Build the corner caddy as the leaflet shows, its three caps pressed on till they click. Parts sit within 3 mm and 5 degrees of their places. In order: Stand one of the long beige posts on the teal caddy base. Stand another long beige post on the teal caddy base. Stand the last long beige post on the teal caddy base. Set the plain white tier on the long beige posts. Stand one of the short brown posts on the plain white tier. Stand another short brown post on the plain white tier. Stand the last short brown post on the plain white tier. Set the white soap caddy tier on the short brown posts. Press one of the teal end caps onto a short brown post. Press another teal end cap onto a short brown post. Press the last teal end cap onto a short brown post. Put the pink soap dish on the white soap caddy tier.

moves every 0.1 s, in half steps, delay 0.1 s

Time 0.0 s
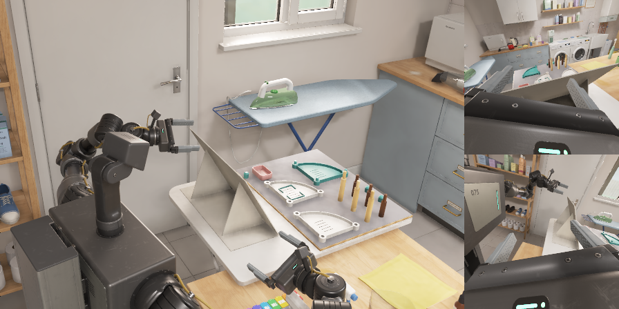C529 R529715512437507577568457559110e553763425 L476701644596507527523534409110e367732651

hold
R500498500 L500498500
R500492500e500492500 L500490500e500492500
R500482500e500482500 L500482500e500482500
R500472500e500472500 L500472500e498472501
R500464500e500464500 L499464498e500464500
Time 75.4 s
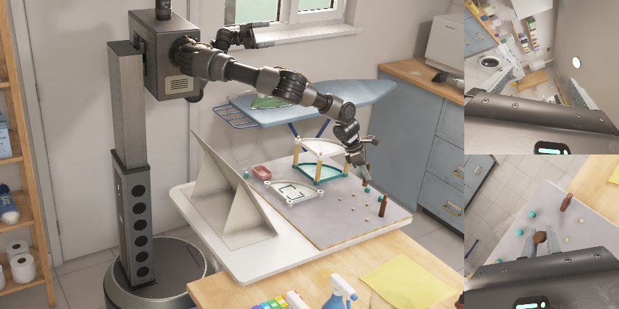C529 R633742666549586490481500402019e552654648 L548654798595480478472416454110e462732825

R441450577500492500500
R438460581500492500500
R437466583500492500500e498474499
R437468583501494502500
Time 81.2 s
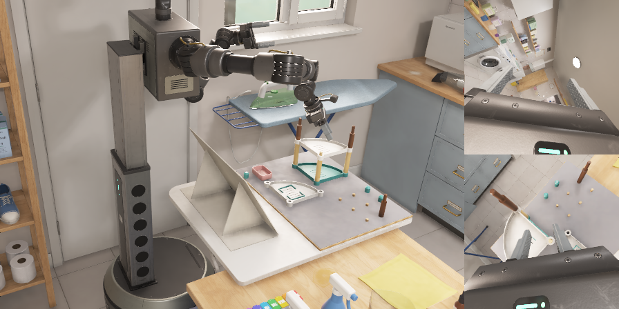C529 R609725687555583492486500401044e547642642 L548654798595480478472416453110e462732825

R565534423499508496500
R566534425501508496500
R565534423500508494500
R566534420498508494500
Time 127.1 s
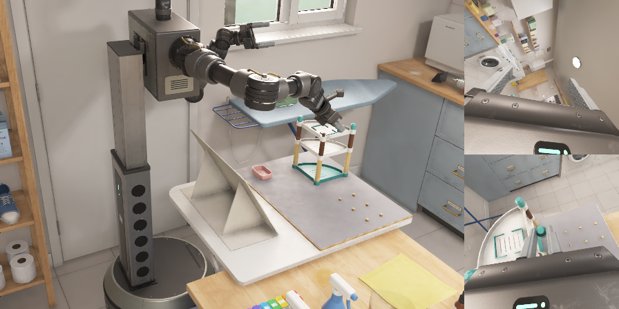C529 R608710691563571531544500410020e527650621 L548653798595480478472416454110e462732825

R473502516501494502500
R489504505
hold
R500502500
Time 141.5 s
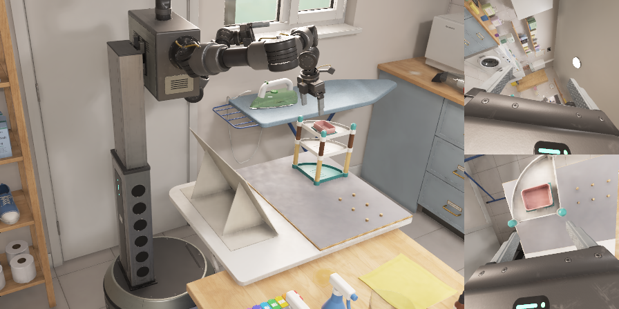C529 R584698702520597511550500413094e543625642 L548654798595480478472416454110e462732824

hold
hold
hold
hold
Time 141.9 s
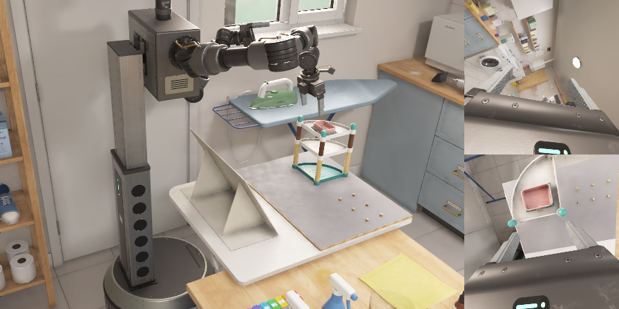C529 R584698702520597511550500413094e543625642 L548653798595480478472416454110e462732824

done
